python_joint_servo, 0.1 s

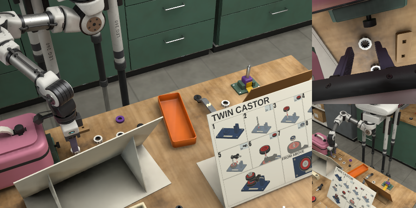R joints 89 107 -98 113 102 -76 117, 619 -250 46, 0 0 -100, -99 10 0, 44. Torso joints 587. Base. Camera 1541 -425 1055, -64 34 -69, 50 86 -3
arm.servo_j([1.562, 1.860, -1.706, 1.980, 1.787, -1.333, 2.048])
arm.gripper.move(0.044)
torso.move(0.587)
base.move(0.000, 0.000, 0.000)

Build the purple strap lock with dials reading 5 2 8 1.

arm.servo_j([1.559, 1.843, -1.724, 1.991, 1.763, -1.321, 2.053])
